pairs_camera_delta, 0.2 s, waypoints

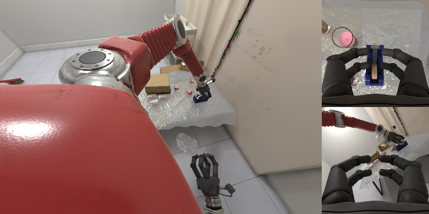R 186 210 489, -5 -87 48, 79 26 55, 16, tips 18 -16 131, 18 16 130, -18 16 130, -18 -16 130. L 348 -94 853, 46 43 78, 23 79 -57, 23, tips 18 20 130, 18 -20 130, -18 -19 131, -18 20 130. Camera 697, 0 -59 -81

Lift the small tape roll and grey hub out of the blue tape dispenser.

R: position x=+0 y=+0 z=+0 grip=+1 thumb thumb_x=+0 thumb_y=+0 thumb_z=+0 index index_x=+0 index_y=+0 index_z=+0 middle middle_x=+0 middle_y=+0 middle_z=+0 ring ring_x=+0 ring_y=+0 ring_z=+0 | L: position x=-4 y=+0 z=+1 thumb thumb_x=+0 thumb_y=+0 thumb_z=+0 index index_x=+0 index_y=+0 index_z=-1 middle middle_x=+0 middle_y=+0 middle_z=+0 ring ring_x=+0 ring_y=+0 ring_z=-1
